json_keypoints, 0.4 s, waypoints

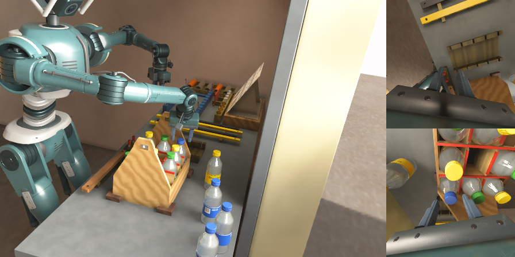R 521 90 942, -8 31 -95, -96 -27 0, 56. L 322 359 1006, 0 0 -100, 86 -51 0, 32. Base. Camera 801 -1150 1539, -17 90 -40, 96 24 12
{"right": {"points": [531.2, 52.6, 1055.9, 557.7, 100.4, 942.5, 484.6, 80.1, 942.3]}, "left": {"points": [322.7, 358.9, 1125.6, 344.9, 346.2, 1005.5, 300.0, 372.5, 1005.7]}, "base": [0.0, 0.0, 0.000]}

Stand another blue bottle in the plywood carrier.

{"right": {"points": [539.5, 38.6, 1101.6, 562.7, 76.1, 983.7, 495.9, 40.3, 983.5]}, "left": {"points": [322.6, 359.2, 1125.6, 344.7, 346.4, 1005.5, 299.8, 372.7, 1005.7]}, "base": [-0.1, -0.1, 0.000]}
